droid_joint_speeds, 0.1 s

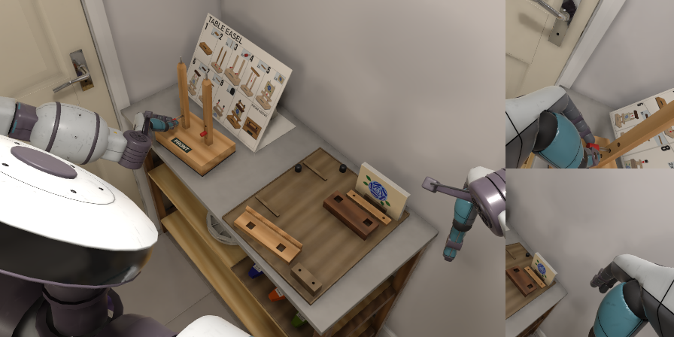R joints 9 110 12 127 81 -54 50, 576 -387 422, 0 0 -100, 100 0 0, 119, tips 21 -14 152, 30 130 154, 6 130 155. L joints 96 67 -117 105 0 -60 -165, 748 471 108, 85 -24 -48, -18 -97 17, 0, tips 23 -44 153, 24 -72 154, 9 -56 79. Torso joints 521. Base. Camera -27 -307 1129, 55 34 -76, 52 -86 0

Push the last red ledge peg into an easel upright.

[0.00, 0.00, 0.00, 0.00, 0.00, 0.00, 0.00, 0.00, 0.000, 0.000, 0.000, 0.000, 0.000, 0.000, 0.000, 0.000, 0.000, -0.02, -0.04, 0.01, -0.04, 0.01, 0.00, 0.01, 1.00, 0.000, 0.000, 0.000, 0.000, 0.000, 0.000, 0.000, 0.000, 0.000, 0.000, 0.000, 0.000, 0.00]
